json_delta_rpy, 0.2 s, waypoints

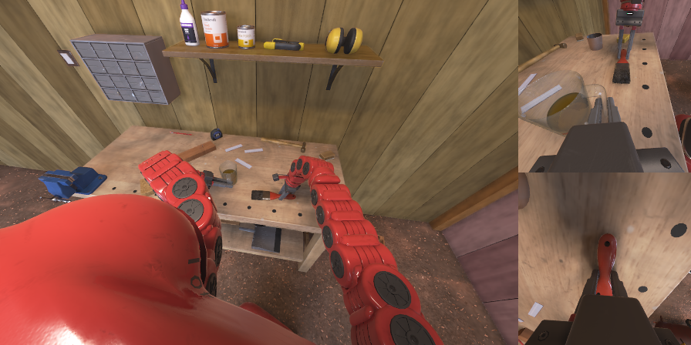R 634 201 896, -1 29 -96, -89 -44 -12, 23. L 540 436 936, 58 -64 -50, -76 -65 -5, 10. Camera 152 43 1602, 58 34 -74, 51 -86 0

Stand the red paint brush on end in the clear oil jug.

{"right": {"position": {"x": 1.6, "y": 6.9, "z": 17.2}, "rotation": {"roll": -0.2, "pitch": -2.8, "yaw": 2.5}, "grip": 0.00}, "left": {"position": {"x": 0.7, "y": -0.6, "z": -0.7}, "rotation": {"roll": 0.0, "pitch": 0.1, "yaw": -0.1}, "grip": 0.08}}
